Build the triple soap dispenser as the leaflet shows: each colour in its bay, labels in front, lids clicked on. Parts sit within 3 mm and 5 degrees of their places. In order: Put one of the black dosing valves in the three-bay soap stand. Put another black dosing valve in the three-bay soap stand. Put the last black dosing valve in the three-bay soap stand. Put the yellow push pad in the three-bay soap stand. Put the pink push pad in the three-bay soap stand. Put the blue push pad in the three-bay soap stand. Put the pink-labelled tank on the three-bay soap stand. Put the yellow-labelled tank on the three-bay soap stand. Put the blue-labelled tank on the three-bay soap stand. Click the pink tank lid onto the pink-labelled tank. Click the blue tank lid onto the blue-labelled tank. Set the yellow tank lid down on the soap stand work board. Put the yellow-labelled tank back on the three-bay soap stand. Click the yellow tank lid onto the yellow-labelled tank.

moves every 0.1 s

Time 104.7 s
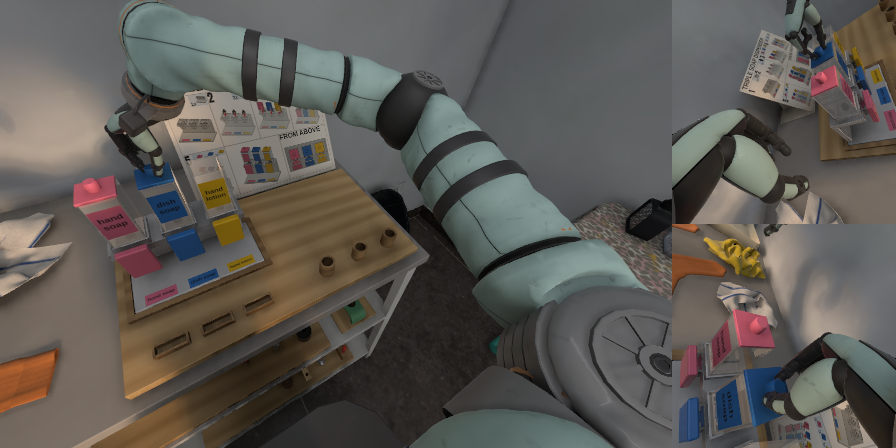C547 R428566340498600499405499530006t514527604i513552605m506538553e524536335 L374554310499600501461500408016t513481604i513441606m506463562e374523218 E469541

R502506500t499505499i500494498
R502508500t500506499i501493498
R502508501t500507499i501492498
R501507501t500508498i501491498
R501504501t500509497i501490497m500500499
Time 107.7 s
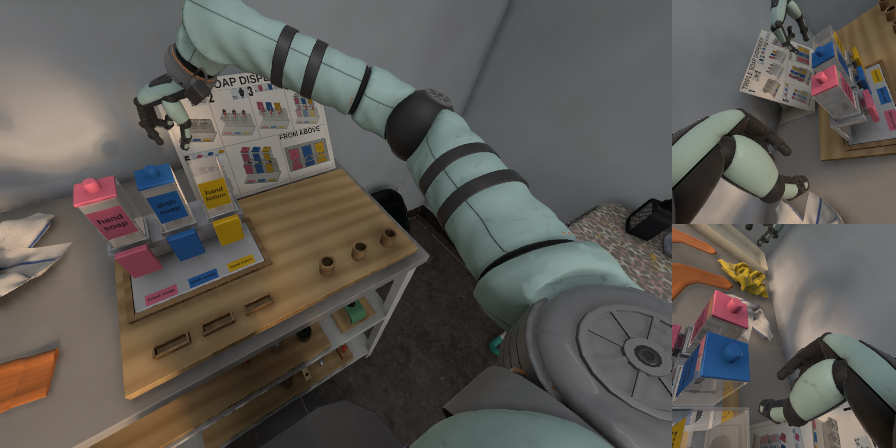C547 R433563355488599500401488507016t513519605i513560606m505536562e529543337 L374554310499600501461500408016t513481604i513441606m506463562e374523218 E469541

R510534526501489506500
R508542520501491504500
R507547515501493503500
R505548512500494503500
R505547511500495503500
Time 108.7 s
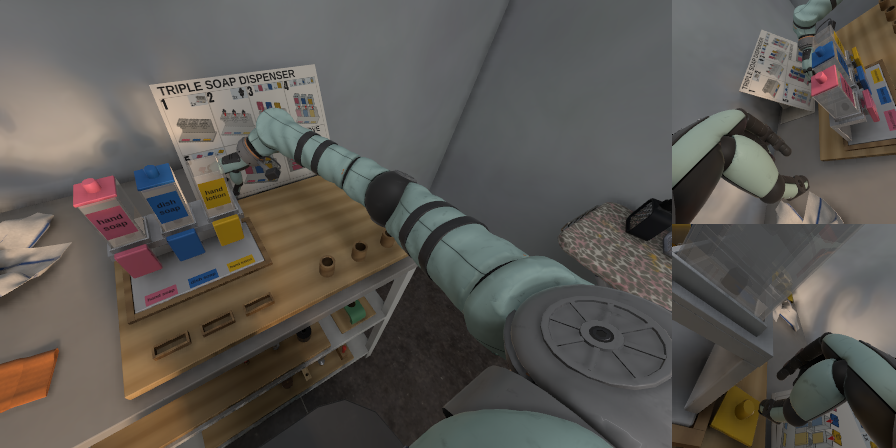C547 R438608371476597495404476483016t513519605i513560606m505536562e525571332 L374554309499600501461500408016t513481604i513441606m506463562e374523218 E469541

R502504500501499500500
hold
hold
hold
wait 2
R501497499
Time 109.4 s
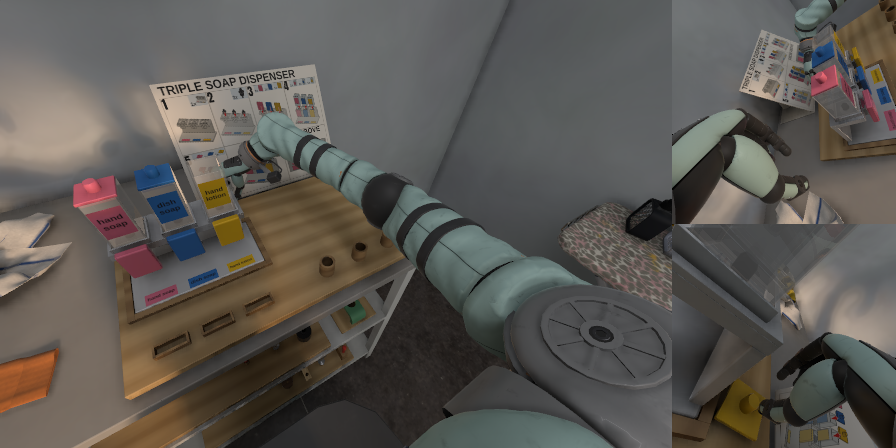C547 R438610372477597496405476482016t513519605i513560606m505536562e524571332 L374554310499600501461500408016t513481604i513441606m506463562e374523218 E469541

hold
hold
R502500498
R502506497
R502513497500501501500
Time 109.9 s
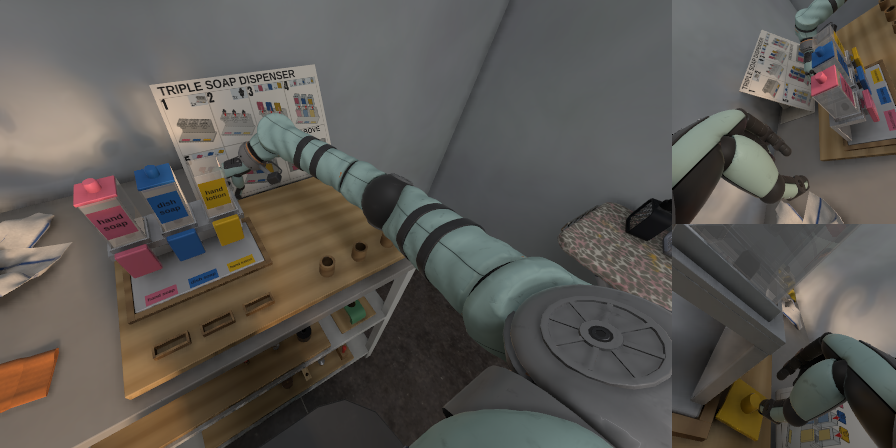C547 R438611372477597496405476482016t513519605i513560606m505536562e524572332 L374554310499600501461500408016t513481604i513441606m506463562e374523218 E469541

R501516497
R501517498t500503500i500496500
R502512499t500505500i500494500
R502506498500500500500i500494500
R501502498t499505500i500493500
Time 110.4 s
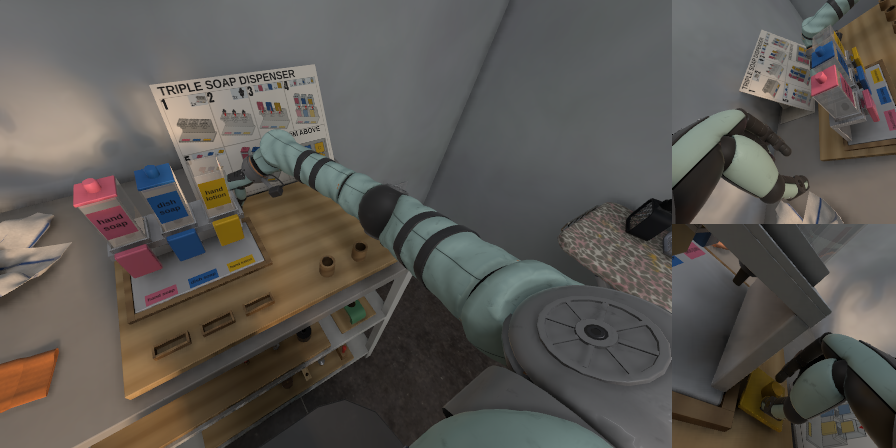C547 R438619371476597496405475483010t513523604i513555606m505536562e523576330 L374554310499600501461500408016t513481604i513441606m506463562e374523218 E469541

Rt500504500i501493500
R501501499t500504500i500498499
Ri500499499
R501500499t501504499i501492498
R501495499t501507498i502487497m500500498
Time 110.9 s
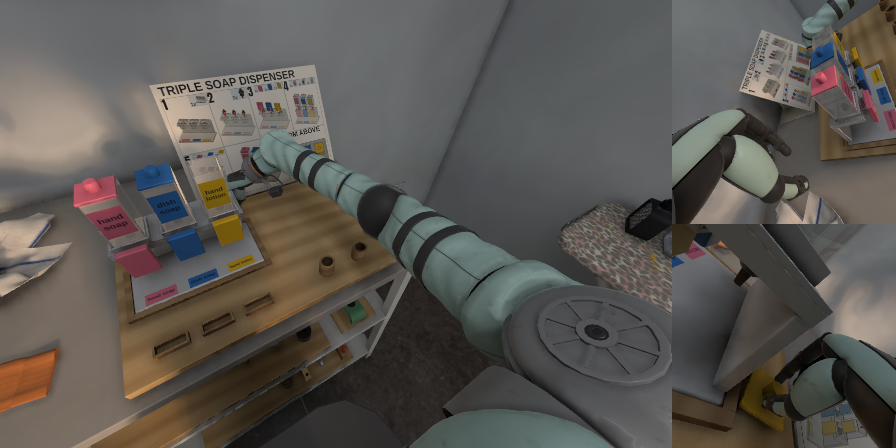C547 R438619372476597496405476483007t513525605i513553606m505537562e522575330 L374554310499600501461500408016t513481604i513441606m506463562e374523218 E469541

R501488498t501509497i502486496m500500497
R502477497t501511497e506489506
R503467495500499500500i501490497m500500497
R504456492500498500500
R504451490499497500500m500500497
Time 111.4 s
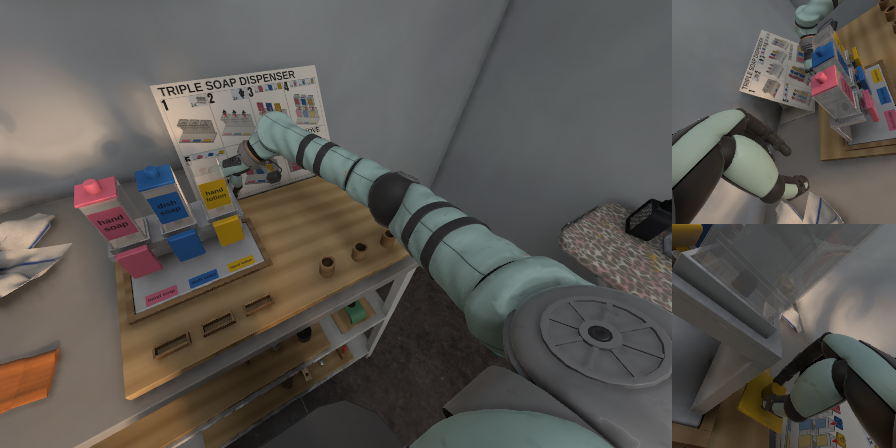C547 R438605370476597496405476481007t513524605i513550606m505537558e528570333 L374554310499600501461500408016t513481604i513441606m506463562e374523218 E469541

R504448490499497501500
R504448490500497501500
R505448489500497500500m500500498
R505447488499497500500
R505448488499497500500
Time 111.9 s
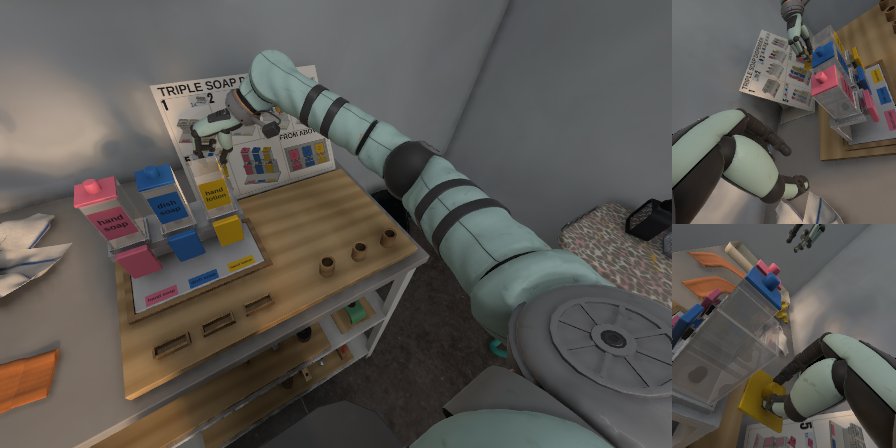C547 R440580365476597495406476477007t513524605i513550606m505537556e532558337 L374554310499600501461500408016t513481604i513441606m506463562e374523218 E469541

R505451487500496500500m500500498e499472503
R507463478500494500500
R510477471499493500500
R510489472499493500500t501511497m500501498
R508497478500494500500
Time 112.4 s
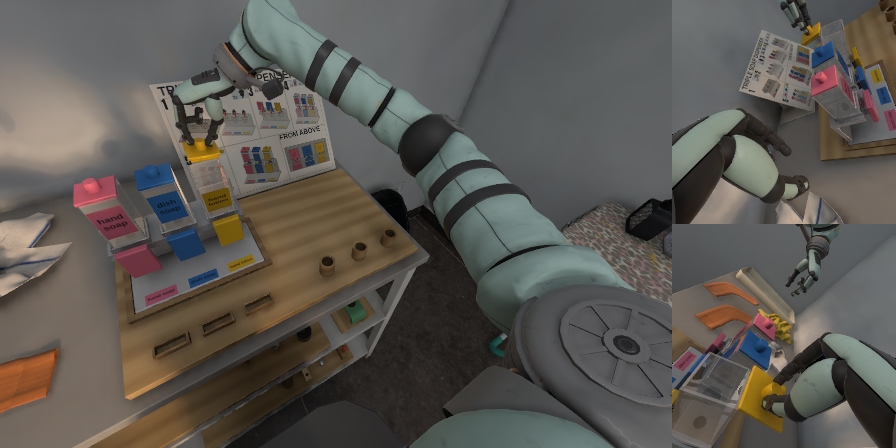C547 R444561352477597492409476467007t513524605i513550606m505537554e536550338 L374554310499600501461500408016t513481604i513441606m506463562e374523218 E469541

R505500488
R502500496
R501499499499499500500
R501499499
hold
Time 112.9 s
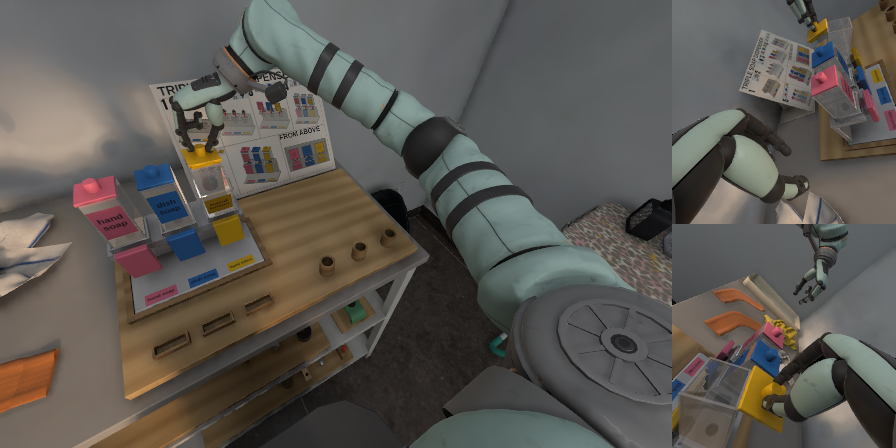C547 R444561349477597491410476464007t512524605i513550606m505538552e537550338 L374554310499600501461500408016t513481604i513441606m506463562e374523218 E469541

hold
hold
R500499499496500492500
R499500499493501485500
R499501498495501488500
R500502498
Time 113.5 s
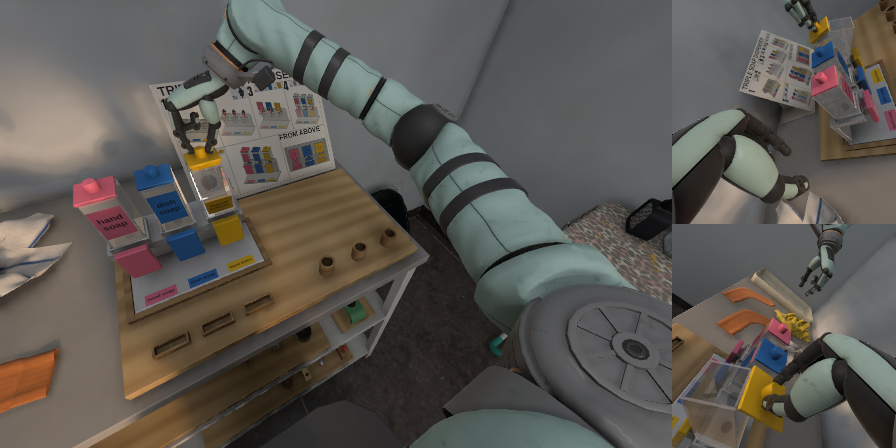C547 R444562349492598484407486466007t512524605i513550606m505538552e532546338 L374554310499600501461500408016t513481604i513441606m506463562e374523218 E469541

R502503499
R502504500
R500503500
R499501500500500501500
R500500499501500504500
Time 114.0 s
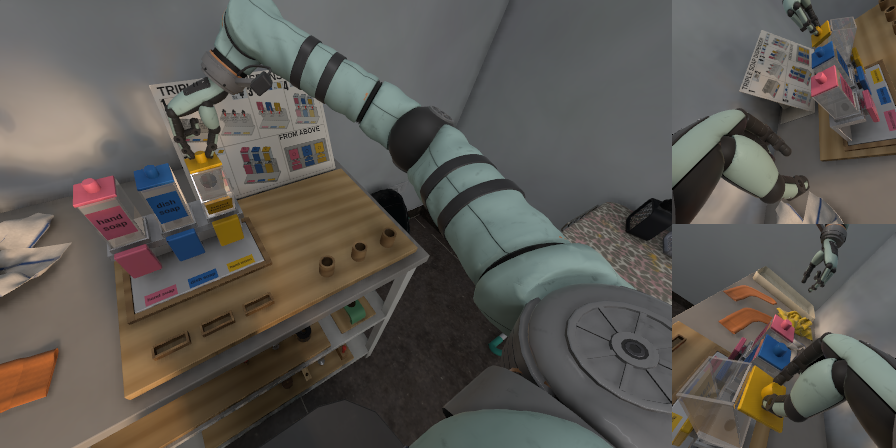C547 R444564349492598484407487466007t512524605i513550606m505538552e531547338 L374554310499600501461500408016t513481604i513441606m506463562e374523218 E469541

R503501499502500507500
R505502499502500507500
R505502498501500505500
R504503499500500503500
R502504499
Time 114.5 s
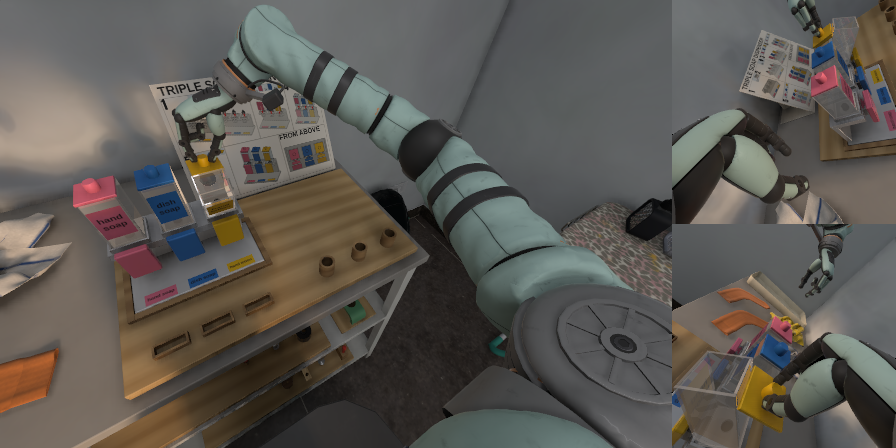C547 R445566349482597486409478466007t512524605i513550606m505538552e536552338 L374554310499600501461500408016t513481604i513441606m506463562e374523218 E469541

R501504499
R501504499
R501502499
R501499499
R501494499
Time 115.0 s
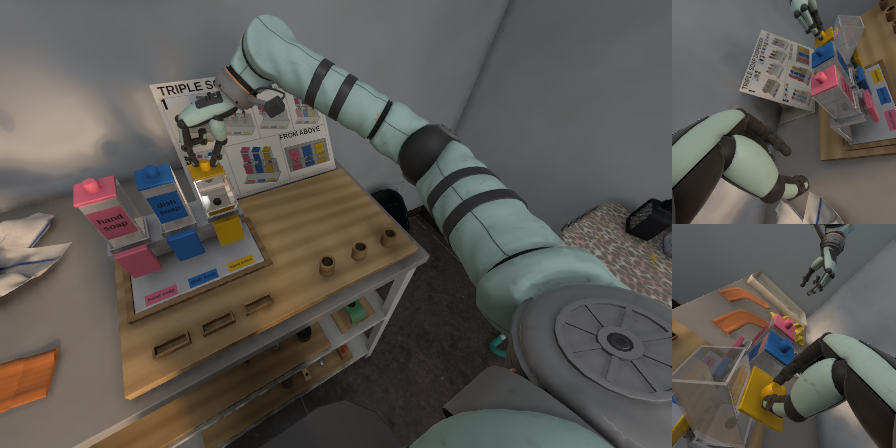C547 R445568349482597486409478466007t512524605i513550606m505538552e536553338 L374554310499600501461500408016t513481604i513441606m506463562e374523218 E469541

R501491499
R502491499
R502492499
R501494499
hold
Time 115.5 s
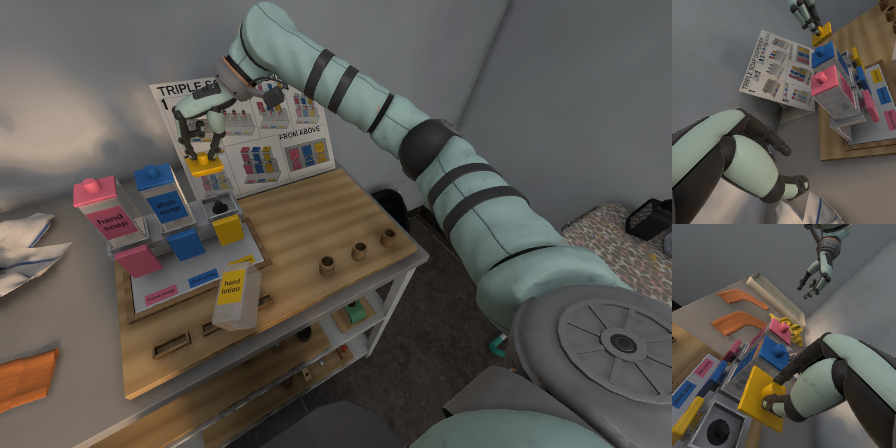C547 R445564349482597486409478466007t512524605i513550606m505538552e536551338 L374554310499600501461500408016t513481604i513441606m506463562e374523218 E469541

hold
hold
hold
hold
hold
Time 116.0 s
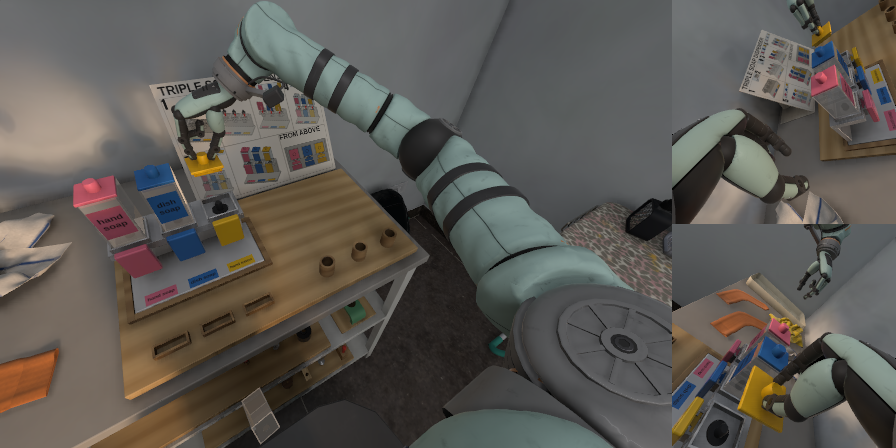C547 R445564349482597486409478466007t512524605i513550606m505538552e536551338 L374554310499600501461500408016t513481604i513441606m506463562e374523218 E469541

R501499499
hold
hold
hold
hold
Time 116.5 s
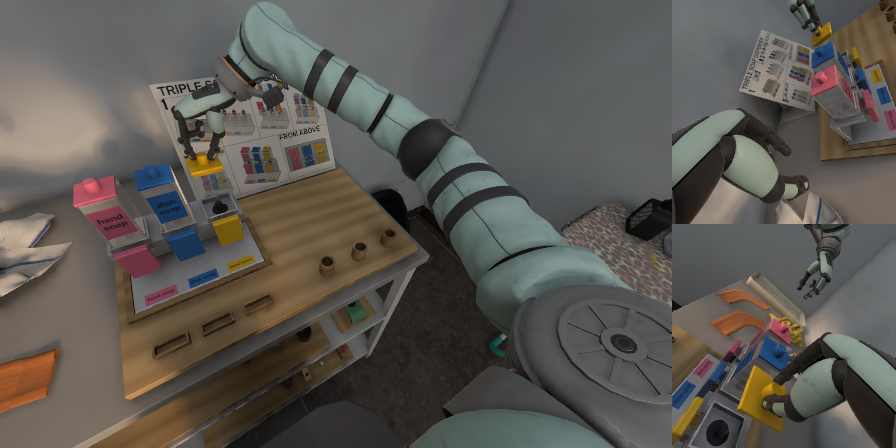C547 R444565349482597486409478466007t512524605i513550606m505538552e536551338 L374554310499600501461500408016t513481604i513441606m506463562e374523218 E469541

hold
R502496499
R502494499
hold
hold
hold
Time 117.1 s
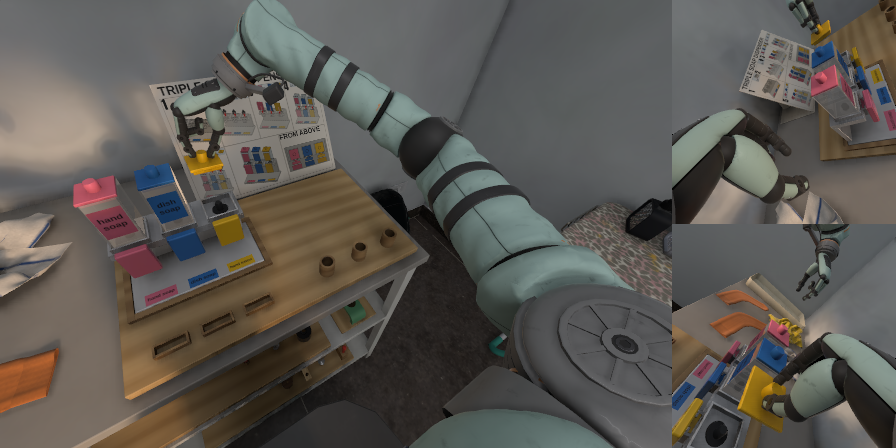C547 R445563349482597486409478466007t512524605i513550606m505538552e536551338 L374554310499600501461500408016t513481604i513441606m506463562e374523218 E469541

E508508
E530531
E557561
E577582
E578584
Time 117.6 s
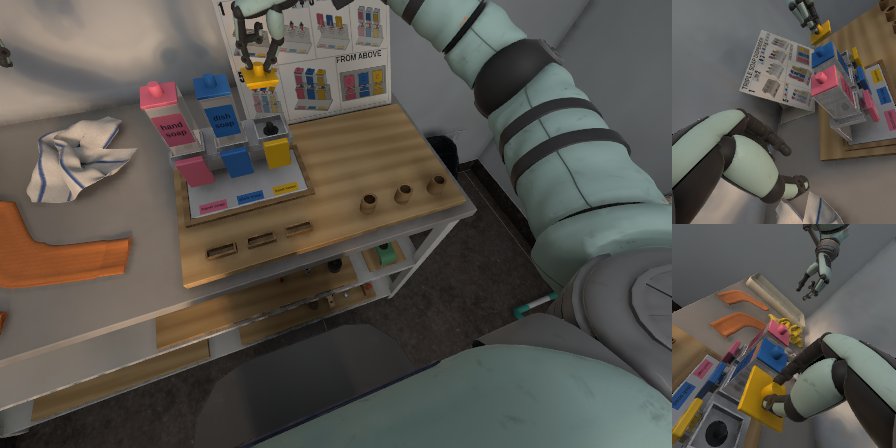C563 R473559362479597490403478488007t512524605i513550606m505538552e560546330 L395549340499600501440500420016t513481604i513441606m506463562e375519251 E483556

E559564
hold
R501498499
hold
hold
hold
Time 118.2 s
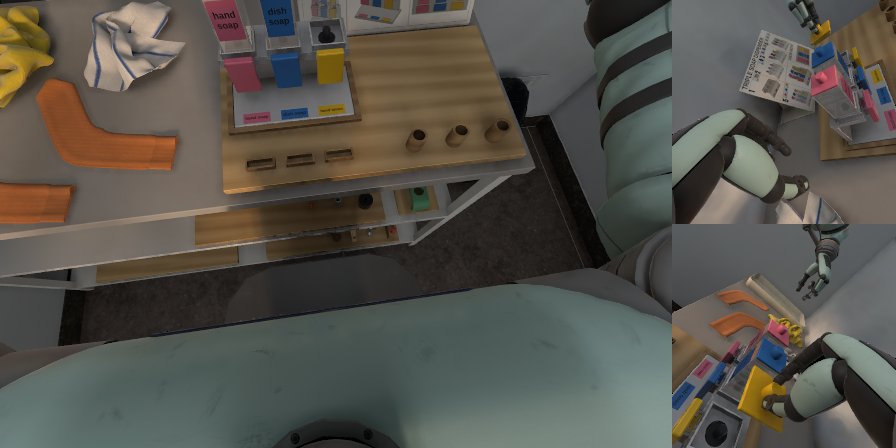C573 R493557367478597494402478503007t512524605i513550606m505538552e573544323 L413547357499600501429500430016t513481604i513441606m506463562e378517272 E492566

hold
L501498498500501500500
L503500494498504502500
L506501489497507504500
L510503482496512506500
L513505476494516508500
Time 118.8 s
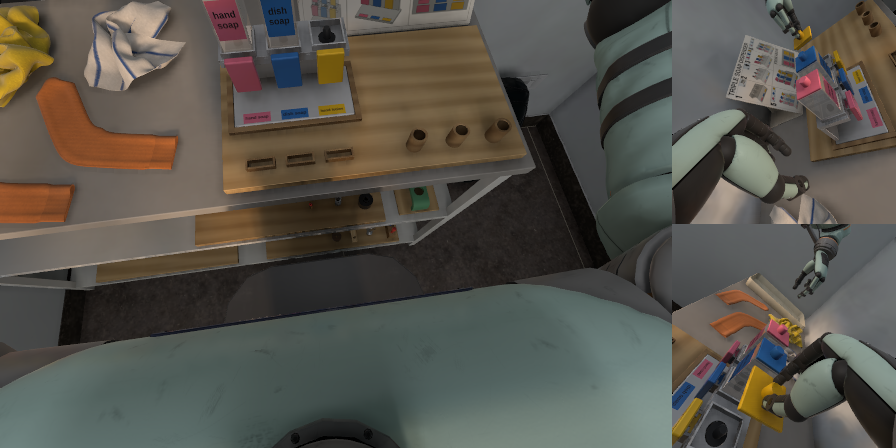C573 R493557367478597494402478503007t512524605i513550606m505538552e573544323 L415549353494600497422493438016t513481604i513441606m506463562e379516272 E492566

L516506471493520510500
L518507467493522512500e505492503
L519508465493523513500
L519508464494524513500
L519508464496524514500
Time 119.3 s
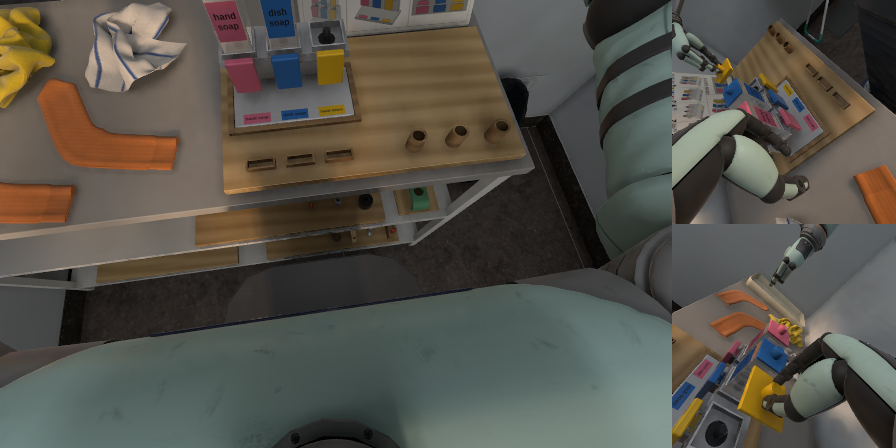C573 R493557367478597494402478503007t512524605i513550606m505538552e573544323 L423554336469595494408469476016t513481604i513441606m506463562e380513272 E492566

L519508464497524515500
L518509464498524515500
L518509464499524514500
L517508465500522513500
L516507468502520512500
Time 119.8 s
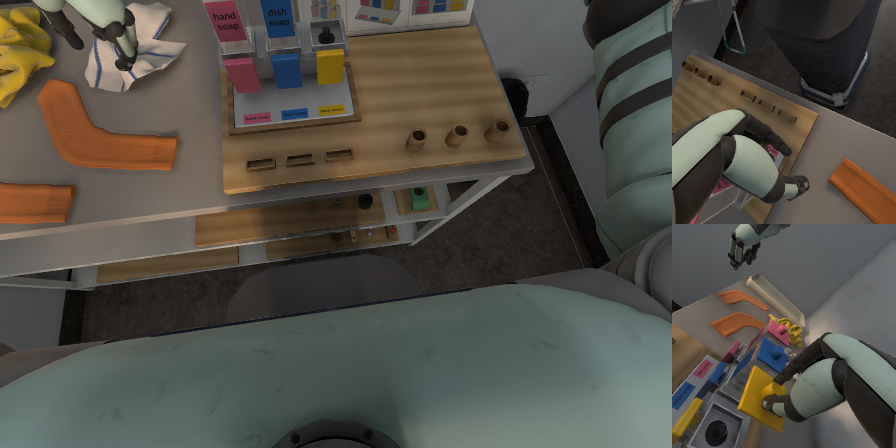C573 R493557367478597494402478503007t512524605i513550606m505538552e573544323 L431558319447584509417446513016t513481604i513441606m506463562e381510273 E492566

L512506475502516509500
L508503482501511506500
L504501490500505503500
hold
hold
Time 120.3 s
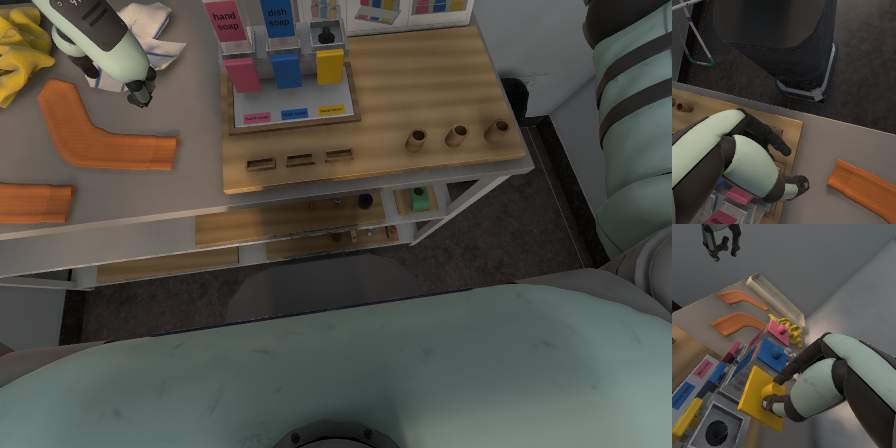C573 R493557368478597494402478503007t512524605i513550606m505538552e573544323 L435561310440576523429436528016t513481604i513441606m506463562e383509274 E492566

hold
Lt500501500i500498500m500500501
Lt500507501i501491501m499500508
Lt500517501i503481501m498488529
Lt500522501i504477500m499463541
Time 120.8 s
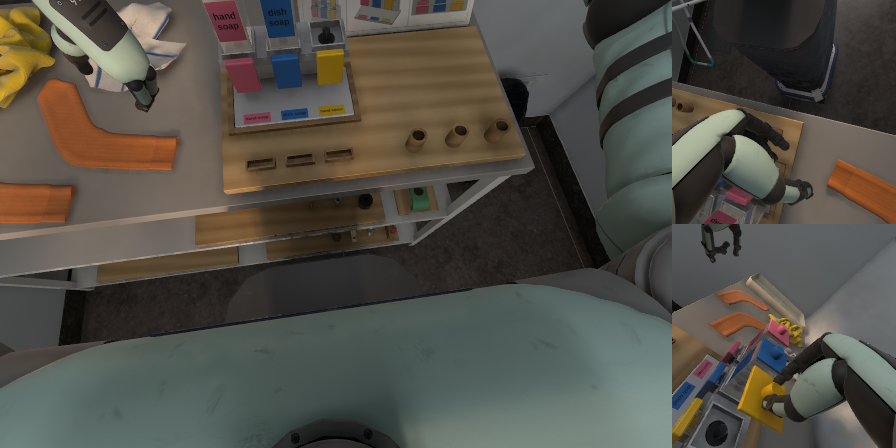C573 R493557368478597494402478503007t512524605i513550606m505538552e573544323 L435561310440577523429436528034t513491605i515428607m504461580e383509274 E492566

Lt500523498i505479498m500451534
Li505487498m501462516
Lt500508498m502476502
Lm501489499
hold
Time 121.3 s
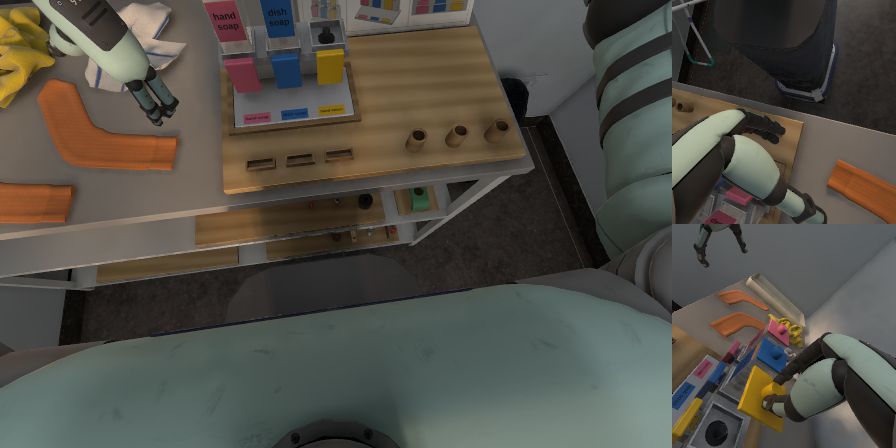C573 R493557368478597494402478503007t512524605i513550606m505538552e573544323 L435561310440577523429436528080t513510603i520411604m505413606e383509274 E492566

R501499499 L500499498t500494501i500506501m500503500
R506503500500501500500 L495501495499500499500t500496501i500508501
R512508501500502500500 L489503490498499498500t500495501i500507501m500505500
R519514502501504500500 L482506484497497497500t500496500m500505500
R526520503501506499500 L476510479495496497500t500496501i500501500m500501500
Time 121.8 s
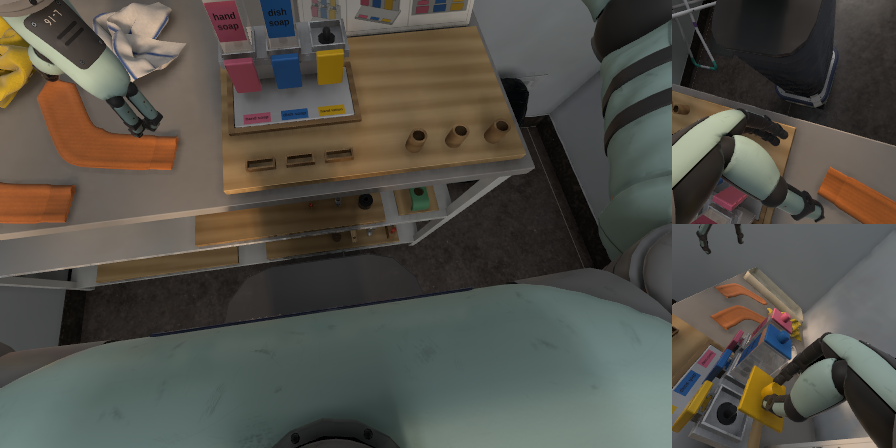C573 R499563369478597496403478507007t512524605i513550606m505538552e578547322 L429564305442580518425440528073t513504605i520419605m505417605e378511269 E492566

R533525505501507499500 L470513475493496496500t500493501i500504500m500503500
R538529506501507500500 L466516472492495494500t500499500i500501500m500501500
R540531507501508499500 L465518470491494494500t500496500i500502500m500503500
R540531507501508499500 L465519469491495494500t500502499i500498500m500501500
R541531507501508499500 L467521469490495494500
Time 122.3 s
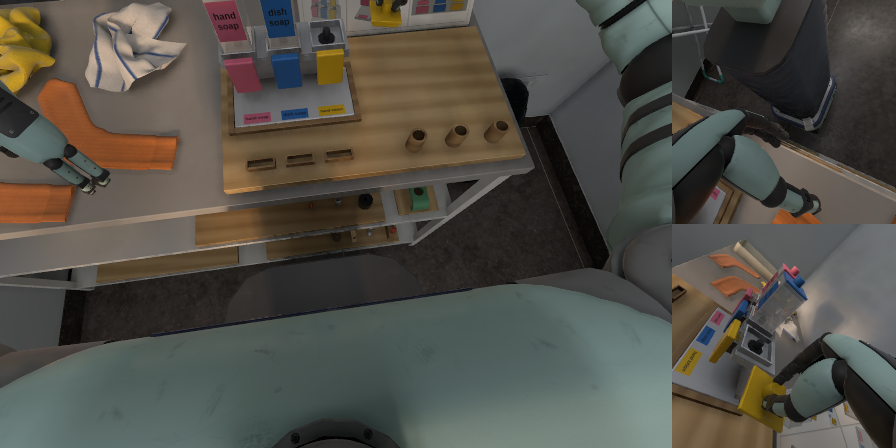C573 R520580374479598501404479521007t512524605i513550606m505538552e592556314 L411574289451587501417453529067t513500605i520420605m505420605e368517246 E492566

R541531507501508499500 L469523469490494494500
R540531507501508499500e518511484 L472526470490494493500
R540532507501509499500 L475530470490493493500
R540532508501509499500 L479533470491493494500
R539531508501508499500 L484536471492492494500
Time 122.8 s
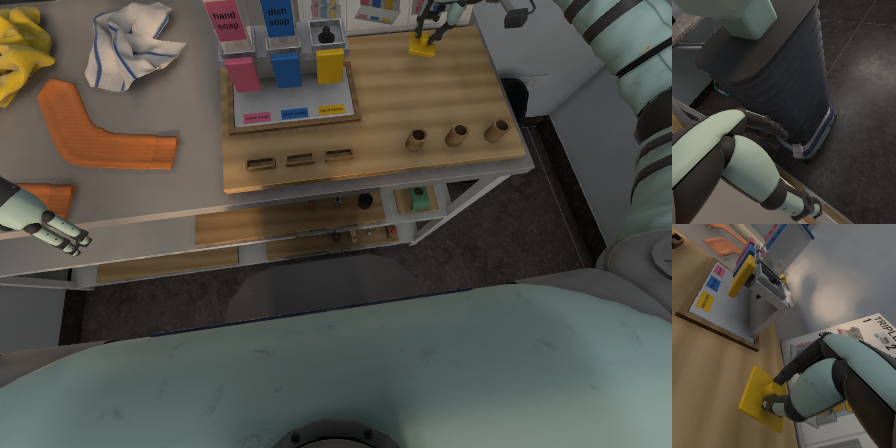C573 R540596378480598505408480534007t512524605i513550606m505538552e602563305 L398589274463591481409468526070t513502604i520419605m505420605e366519228 E492566

R536530506501507499500 L491539473495490496500
R531529505501506499500 L497541475498488497500
R521525503501504499500 L503542477499487498500
R510519501500503499500 L507543479499488498500
R503511500 L510544482500488498500
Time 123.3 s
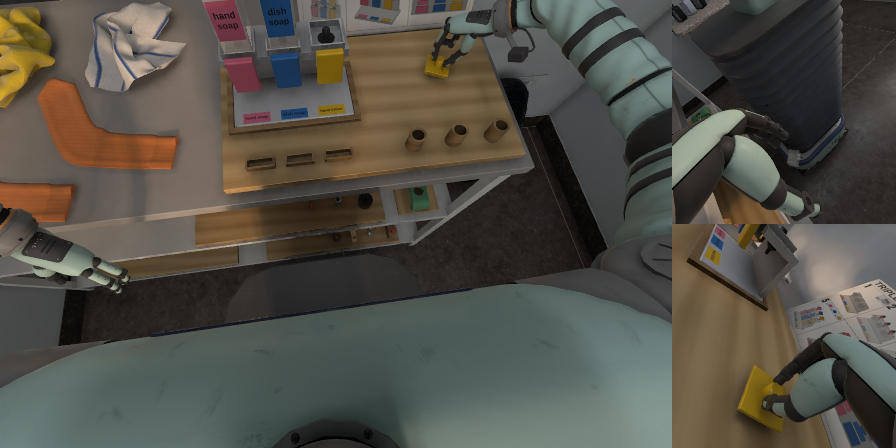C573 R554612381482598508412481543007t512524605i513550606m505538552e604570301 L398616260476592468403476505070t513502604i520419605m505420605e365522227 E492566

R501503499t501509498i501493498 L512544484500488498500
R500500499t500503499i500498499 L515543487500488498500
R500500499501500500500t500499500i500501500 L517543490500488498500e496523524
Rt500498500i500501500 L518544492500488498500e498528529
R500498499t500498500i500502500 L519543495500489498500
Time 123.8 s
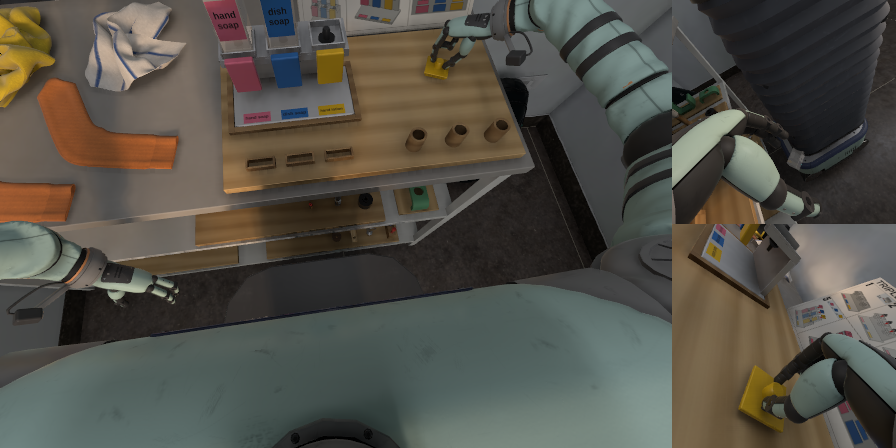C573 R554613381482598508412480543009t512523605i513552606m505538552e604570300 L408641254487592462404480483070t513502604i520419605m505420605e363534239 E492566

R500495499t500497500i500502500 L520543498501489497500
R500492499t500494500i499507500m500500501 L520543500502490496500
R500487499i500508500m500500502 L520542503503490495500
R500483498t501501500i500502500m500499506 L520542506504491495500
R500480496499502499500t500497500i500505499m500497506 L519542510505491495500
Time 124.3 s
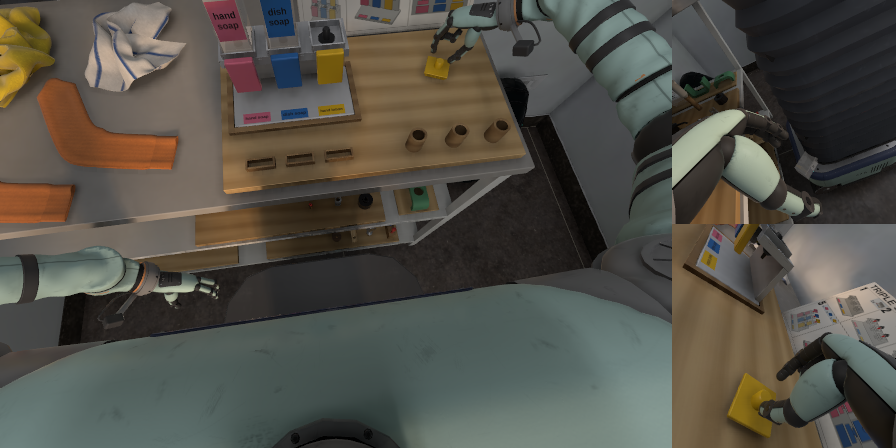C573 R554607381483598508412481543016t512519605i513558606m505537556e605568300 L419666256502593464407488465070t513502604i520419605m505420605e365557247 E492566

R500476494499504498500t501494500i500507499m500498505 L519541512505491494500
R499469490499506498500t500494500m500499503 L517537512505492494500
R499460488498508497500m500501504 L515532511504493496500
R499454486498509497500e514466495 L512524510504494497500
R499452486497510497500 L508517508503496497500
